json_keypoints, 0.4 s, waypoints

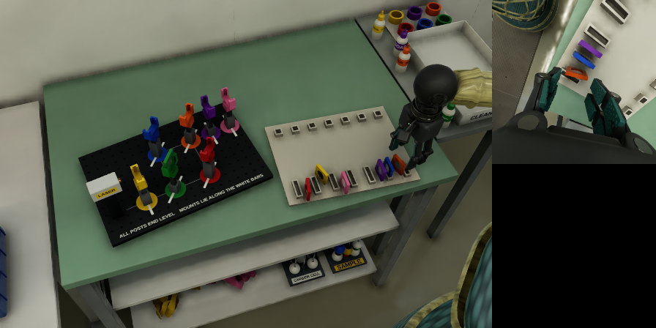R 532 -339 875, 1 -2 -100, 100 0 1, 54. Camera 82 354 1849, 51 -27 -81, -49 -87 -1
{"arm": {"points": [531.6, -337.2, 995.2, 495.2, -339.3, 875.0, 569.6, -339.6, 875.5]}}

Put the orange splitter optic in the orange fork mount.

{"arm": {"points": [532.2, -336.6, 970.1, 495.9, -339.4, 849.9, 570.4, -338.3, 850.4]}}
